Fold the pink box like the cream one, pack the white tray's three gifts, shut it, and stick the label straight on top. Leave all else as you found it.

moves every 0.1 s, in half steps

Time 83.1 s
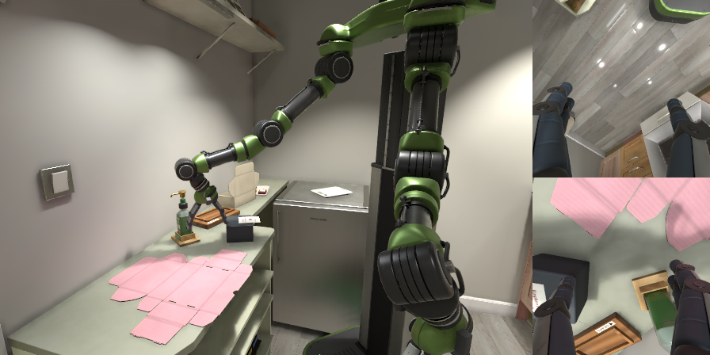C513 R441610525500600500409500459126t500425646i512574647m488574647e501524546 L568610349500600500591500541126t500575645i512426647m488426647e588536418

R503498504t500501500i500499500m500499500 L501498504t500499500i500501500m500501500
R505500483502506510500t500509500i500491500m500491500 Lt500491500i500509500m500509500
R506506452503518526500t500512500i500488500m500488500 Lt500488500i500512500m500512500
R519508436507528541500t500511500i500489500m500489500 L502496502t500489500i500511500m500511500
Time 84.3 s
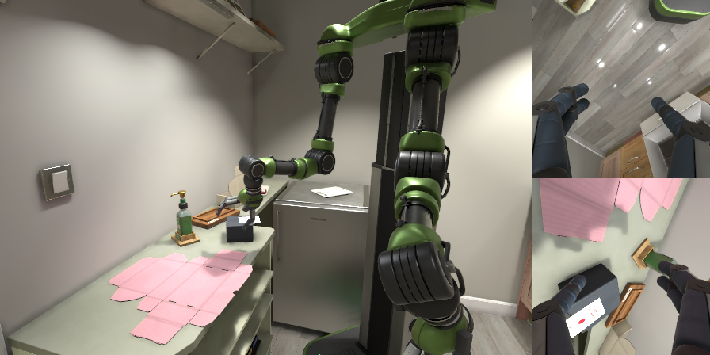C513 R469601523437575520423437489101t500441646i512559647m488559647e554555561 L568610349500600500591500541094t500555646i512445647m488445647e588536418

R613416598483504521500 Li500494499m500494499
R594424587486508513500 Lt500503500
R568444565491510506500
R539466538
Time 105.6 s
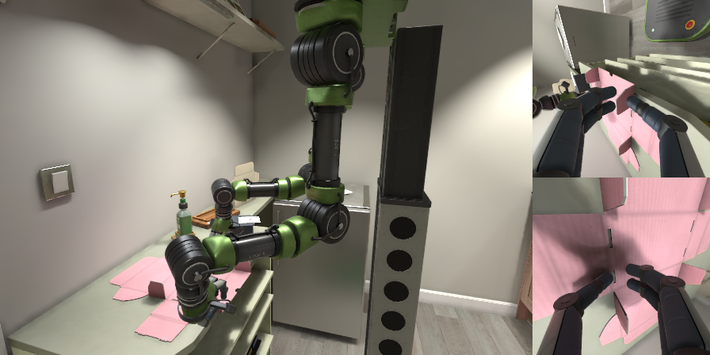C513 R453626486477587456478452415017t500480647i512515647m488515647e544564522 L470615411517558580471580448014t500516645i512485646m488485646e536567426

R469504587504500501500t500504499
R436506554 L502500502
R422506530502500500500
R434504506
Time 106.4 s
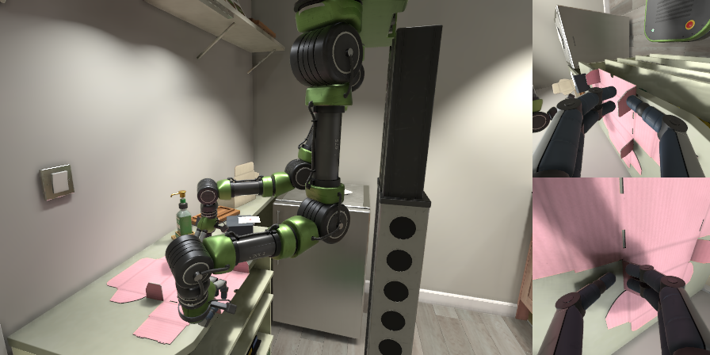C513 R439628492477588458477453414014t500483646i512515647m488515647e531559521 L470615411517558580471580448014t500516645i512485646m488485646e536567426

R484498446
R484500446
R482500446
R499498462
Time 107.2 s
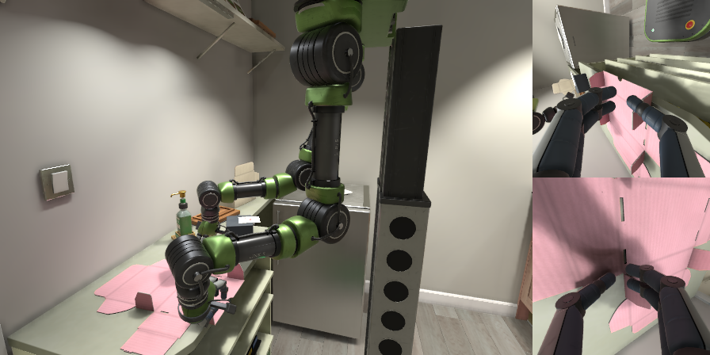C513 R444627480477588458477453414014t500483646i512515647m488515647e532559517 L470615412517558580471580448014t500516645i512485646m488485646e536567426

R550494426496500499500
R515496398494498499500
R489498380491498497500
R480498374491498497500
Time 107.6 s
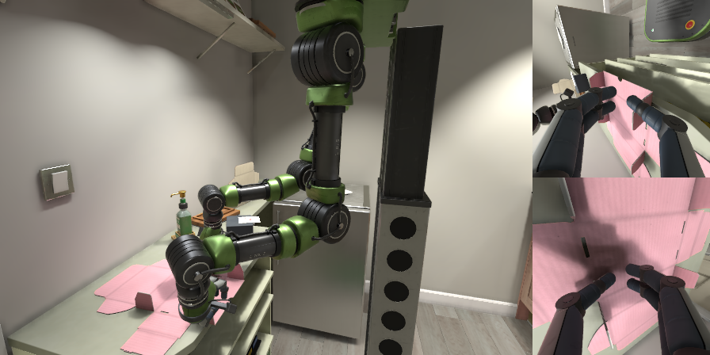C513 R447627463478587455478451416014t500483646i512515647m488515647e533559513 L470615411517558580471580448014t500516645i512485646m488485646e536567426

R477496372491500497500
R477494372489500498500
R477494372489500498500
R484494395
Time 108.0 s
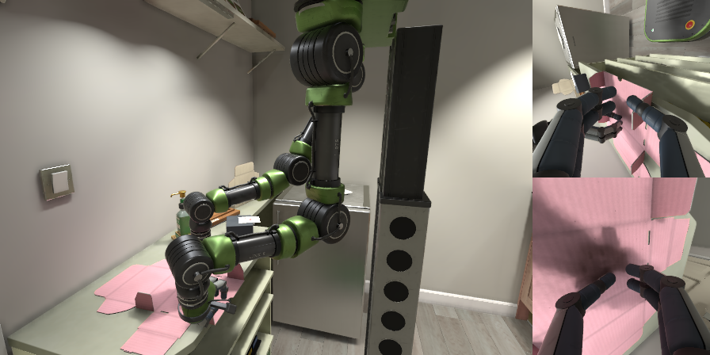C513 R442626441479584451477447419014t500484646i512515647m488515647e522551501 L470615411517558580471580448014t500516645i512485646m488485646e536567426

R491494437
hold
hold
hold
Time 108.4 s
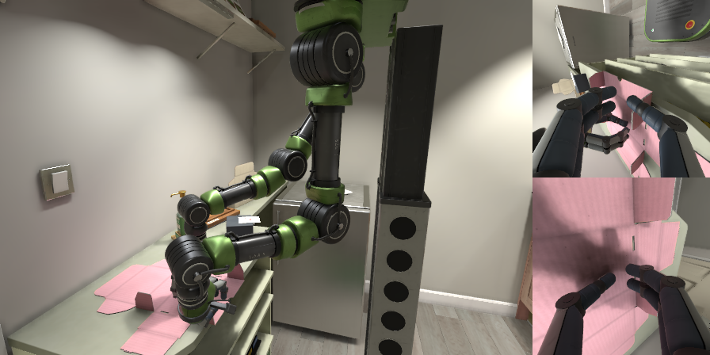C513 R441626435479584450477446419014t500484646i512515647m488515647e518546496 L470615411517558580471580448014t500516645i512485646m488485646e536567426

hold
R508506513498496500500 L510514512498496502500
R512512522500492500500 L516530522498492502500
R512524524 L513542528
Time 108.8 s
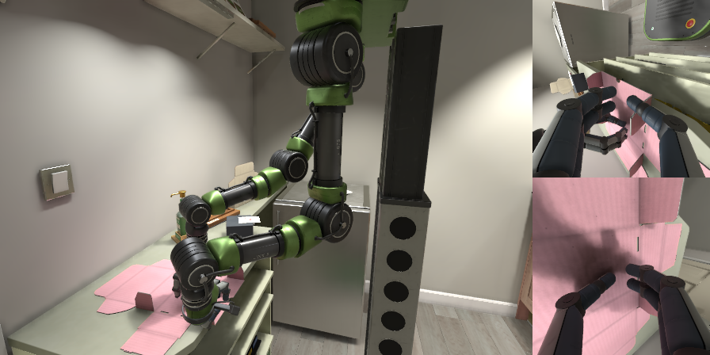C513 R442627437481584449479446419014t500484646i512515647m488515647e519547497 L471619413515558580472580447014t500516645i512485646m488485646e538567427

R509528517 L507542527
R506522509 L501530518
hold
R504510499t500494502
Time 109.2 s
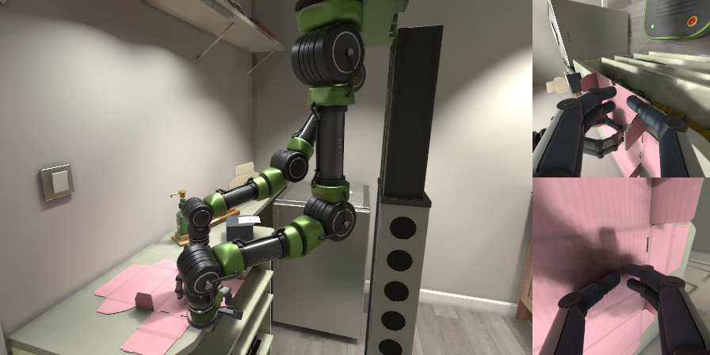C513 R443630439481584449480446419007t500490643i512515647m488515647e519547498 L471623416514559580473580446014t500516645i512485646m488485646e540566428

Rt500491503
Rt500490504 L500498500
Rt500489505
Rt500488505
Rt500487505 L498498500
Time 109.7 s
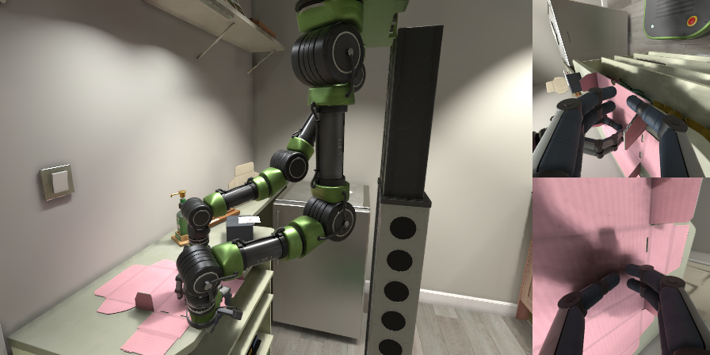C513 R443629439481584449480446418008t500490643i512515647m488515647e519547498 L471623416514559580473580446014t500516645i512485646m488485646e540567428

R504510499t500486505 L490496504
R504512499t500485505 L479490506
Rt500484505 L469476509
Rt500483505 L463464511
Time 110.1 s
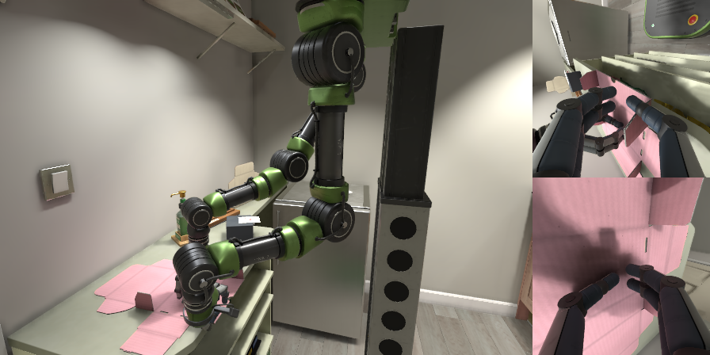C513 R442629439481584449480446419009t500488644i512515647m488515647e518547498 L469622417514559580473580446013t500515645i512485646m488485646e539567427

R506514501t500482505 L456458516
Rt500482505 L452460519
Rt500481505 L447466520t500501501
Rt500481505 L443474520t500502501
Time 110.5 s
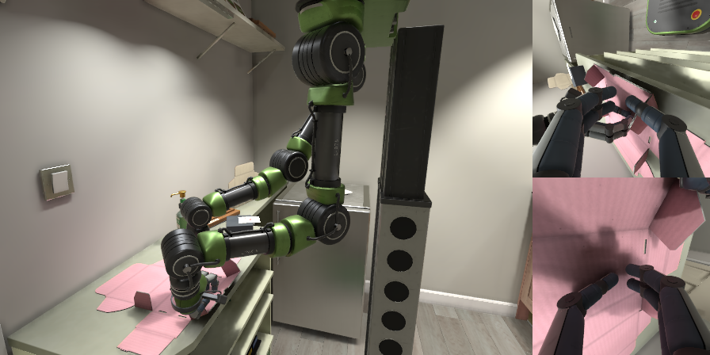C513 R442629438480584449480445419010t500487644i512515647m488515647e518547498 L462615419514559580473580446012t500514645i512485646m488485646e535567424

Rt500480505 L439484523
Rt500479505 L437492523t500504501
L439502523t500505502
Rt500478506 L443506520
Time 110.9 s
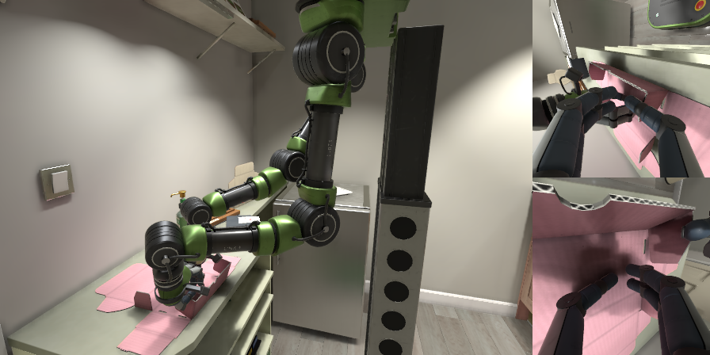C513 R442629438480584449480445419011t500487644i512515647m488515647e518547498 L453613422514559580473580446011t500513644i512485646m488485646e528567421

R511518504500500502500 L462492515t500506502
R513518504503500506500t500477506 L475472510t500506502
R513518504503500508500t500477505 L456468514t500506502
R513518504503500508500t500476505 L420474520
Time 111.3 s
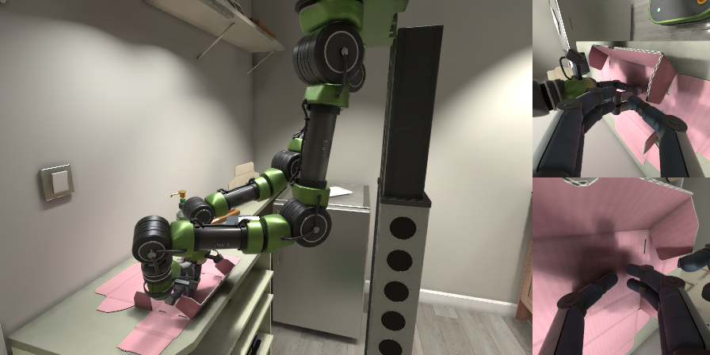C513 R442629438478583449482445418011t500486645i512515647m488515647e520548498 L445611425514559580473580446016t500518647i512485646m488485646e523566420

R513518504503500508500t500476505 L387486526t500499499
R511520504503500508500t500476505 L373494528t500497499
R511520504t500475505 L377508530t500497499
L386524530
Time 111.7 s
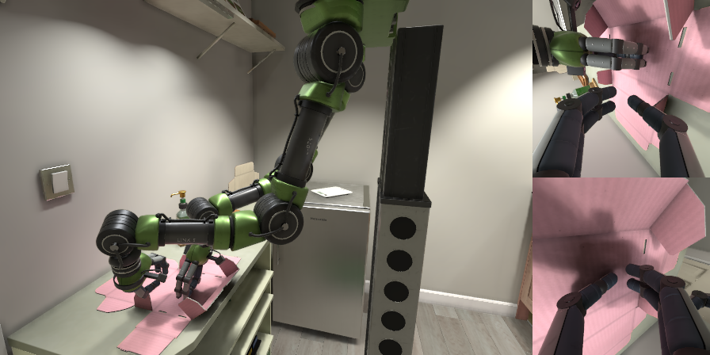C513 R442628438473583450484445418011t500486645i512515647m488515647e523550499 L425610430514558580473580447015t500517646i512485646m488485646e505562416

Rt500474505 L401544528
L417556523
Rt500473505 L446560516
L475556508
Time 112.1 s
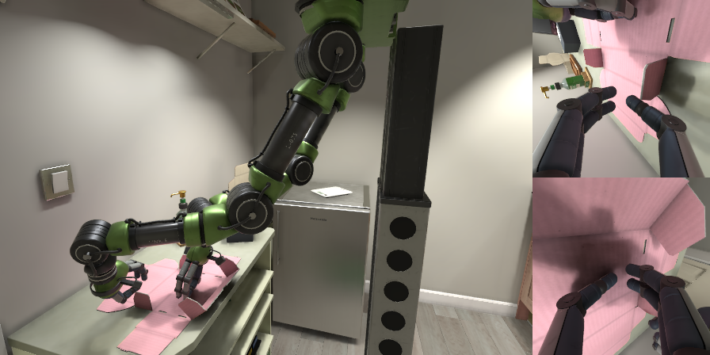C513 R442628438473582450485445418011t500486645i512515647m488515647e523550499 L410618434515558580473580447014t500516646i512485646m488485646e490555415

Rt500473505 L502532502
Rt500472505 L519504495
L535480492
L545468490
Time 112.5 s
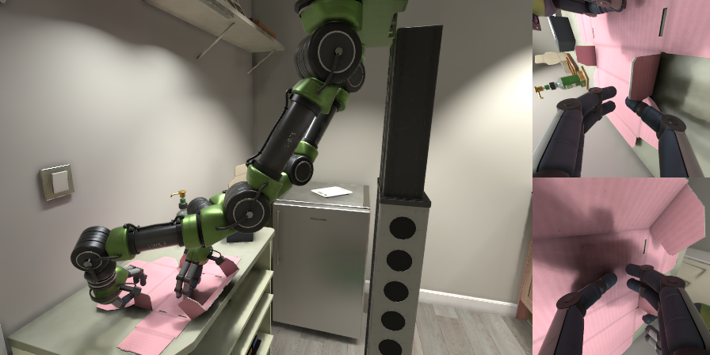C513 R442628438473582450485445418012t500486645i512515647m488515647e523550499 L410620434513559580472579446012t500514645i512485646m488485646e490556415

Rt500471505 L555468488
L561472487t500503501
L567480486t500504501
Rt500470505 L569490486t500506502
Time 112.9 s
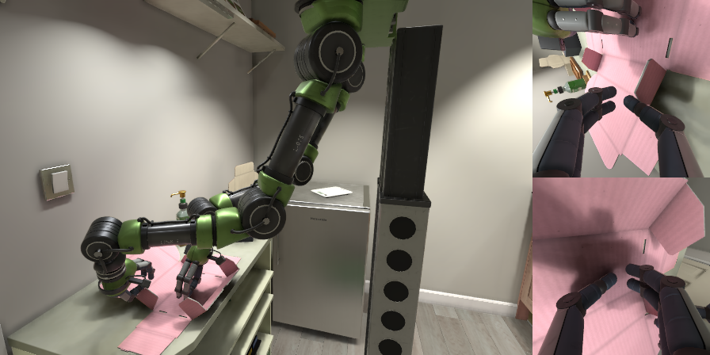C513 R443628438473582450485445418012t500485645i512515647m488515647e523550499 L417614431513559580471579446009t500511644i512485646m488485646e499560416

L569500488t500508502
L569508490t500510503
Rt500470504 L570514492t500512503
L566514494t500514504
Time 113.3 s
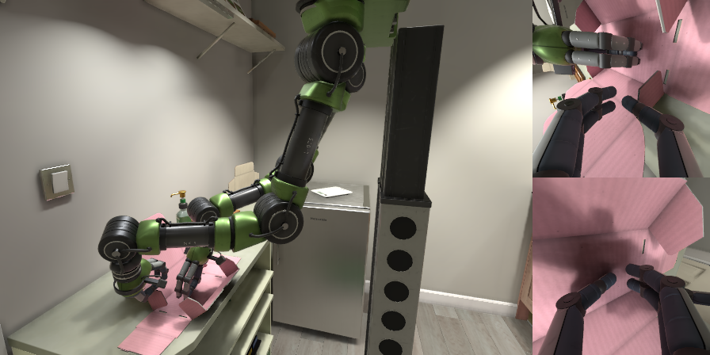C513 R443628438473582450485445418013t500484645i512515647m488515647e523550499 L428613429513559580471579446008t500510643i512485646m488485646e508563417

L546512498t500515504
L527508501t500515504
Lt500513504
Lt500513504
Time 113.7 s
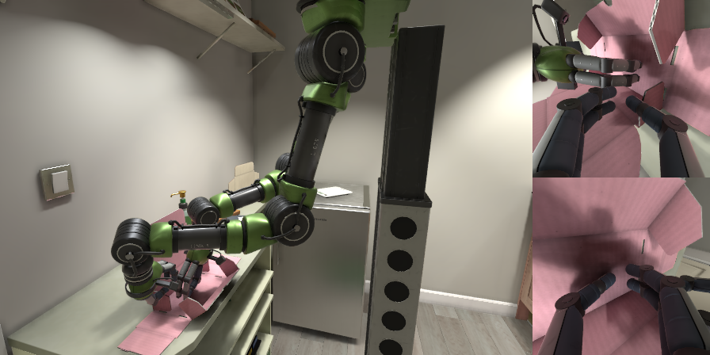C513 R443628438473582450485445418014t500484646i512515647m488515647e523550499 L434614428513559580472579446013t500515645i512485646m488485646e513564418

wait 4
Rm500501500
Rt500472504
Lt500512504i500499501
hold
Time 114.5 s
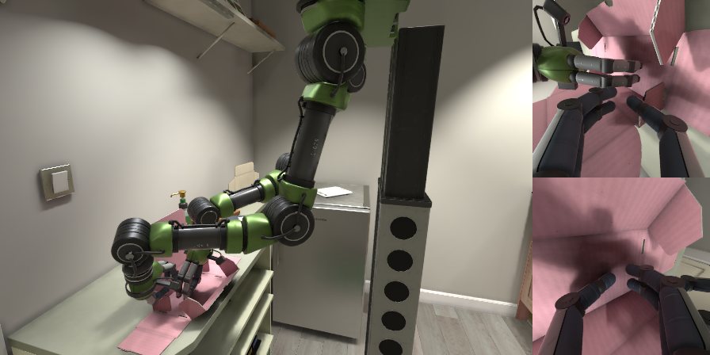C513 R443628438473582450485445418014t500484645i512515647m488515647e523550499 L434614428514559580472579446014t500516645i512486646m488485646e513564418

hold
Li500498501
hold
Lt500512502
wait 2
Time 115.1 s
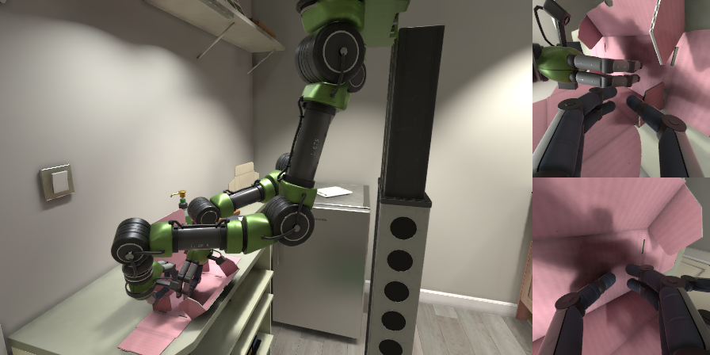C513 R443628438473582450485445418014t500484645i512515647m488515647e523550499 L434614428514559580472579446014t500516646i512486647m488485646e513564418

hold
Rm500501500 Li500497500
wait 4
R508510509
R510492510t500473504
R513464518 Li500498501
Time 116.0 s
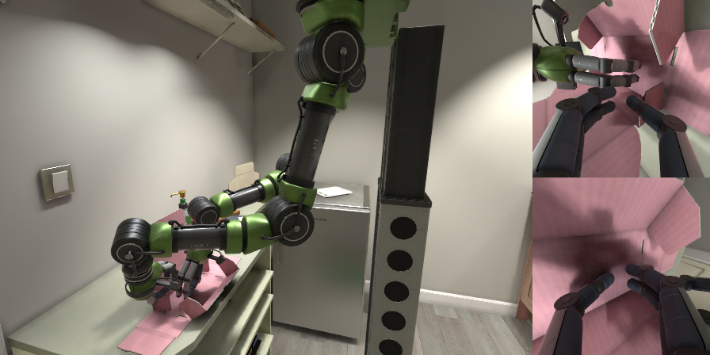C513 R443627438473582450485445418018t500479647i512515647m488515647e524551499 L434614428514559580472579446014t500516645i512484646m488485646e513564418

R521436529501502496500
R530402545490510492500t500487502 Lt500513503i500501500
R541380562478522481500t500511499
R555394584462538470500t500522497m500499500 Li500502500
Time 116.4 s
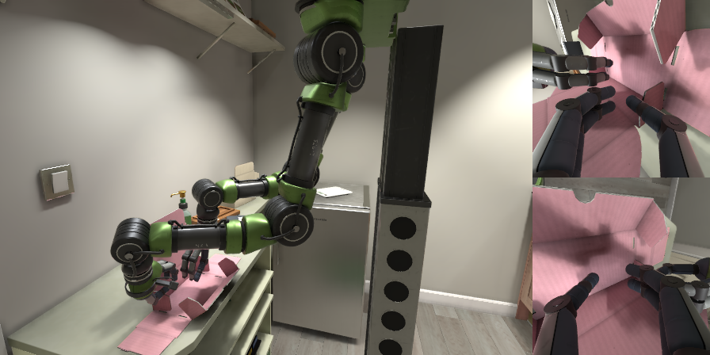C513 R447613444474581448478443421037t500461650i512515647m488516647e530556506 L433614429514559580472579446014t500515645i512484647m488485646e513564418

R564420598450554458500t500522496 Lt500514503
R568450610443564453500 Li500501500
R567468614442568449500t500506498
R561488615442570449500
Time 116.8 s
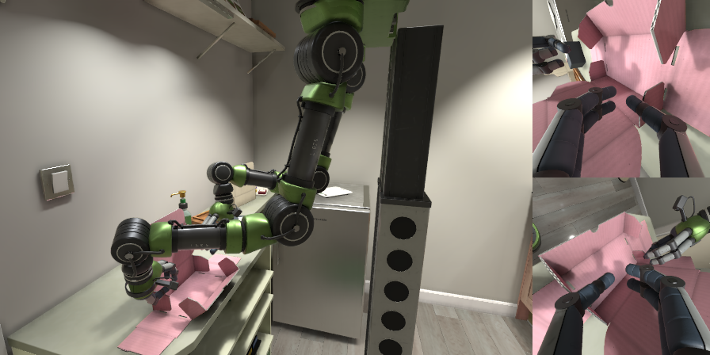C513 R458602461472570434440434455015t500482646i512515647m488515647e543563520 L433614429514559580472579446014t500516645i512485647m488485646e513564418

R550502611440570448500
R530522602439566444500t500501500
R509540588441562439500 Lt500514503
R489562563442558433500
